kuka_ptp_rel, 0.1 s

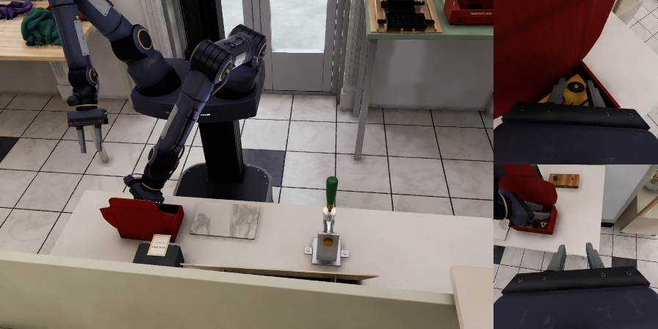R joints 5 19 -11 136 162 15 -14, 438 -243 941, 63 14 -77, 21 -98 -1, 40. L joints -13 72 4 83 33 -6 113, 602 -75 805, 48 -43 -77, -67 -74 0, 40. Torso joints 548. Base. Camera 1373 472 1835, -70 -17 -69, -16 98 -7

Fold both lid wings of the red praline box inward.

R: PTP_REL {A1 0.35, A2 0.01, A3 0.39, A4 -0.18, A5 -0.43, A6 -0.24, A7 0.18}
L: PTP_REL {A1 0.48, A2 -2.82, A3 0.48, A4 3.14, A5 -0.13, A6 -0.30, A7 -0.32}
